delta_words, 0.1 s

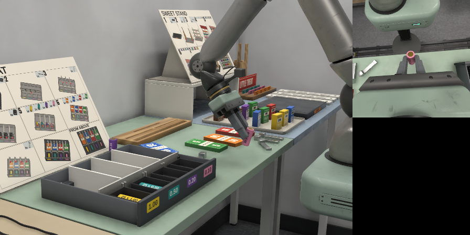R 197 332 1281, 54 78 -32, -50 0 -86, 20. Base. Camera 415, 0 22 97, 100 -2 0

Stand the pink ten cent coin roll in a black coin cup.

R left 20 up 12 near 19 tipaway 4 tipleft 7 close 19
